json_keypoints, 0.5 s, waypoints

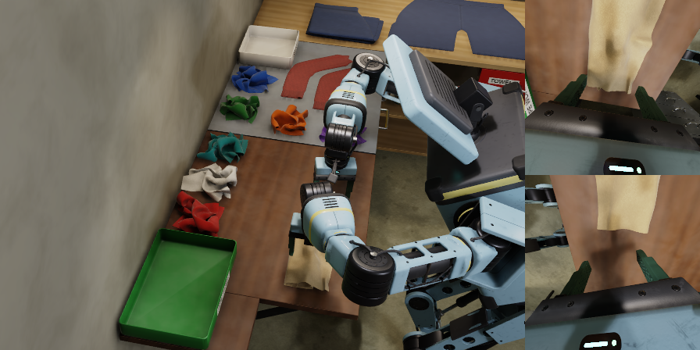R 438 -31 106, 0 0 -100, 98 21 0, 82. L 468 188 85, 0 0 -100, -100 0 0, 87. Base. Camera 399 1349 1387, 13 -74 -67, -98 -20 3
{"right": {"points": [438.0, -31.4, 225.8, 388.7, -42.2, 105.7, 488.1, -20.5, 106.0]}, "left": {"points": [467.8, 187.3, 205.4, 414.3, 187.8, 85.3, 521.6, 187.5, 85.5]}, "base": [0.0, 0.0, 0.000]}

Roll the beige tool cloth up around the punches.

{"right": {"points": [451.8, 6.6, 207.1, 398.0, 6.7, 86.6, 507.7, 7.1, 87.6]}, "left": {"points": [460.5, 229.2, 202.2, 405.6, 229.7, 82.1, 515.9, 229.3, 82.3]}, "base": [0.0, -0.1, 0.000]}
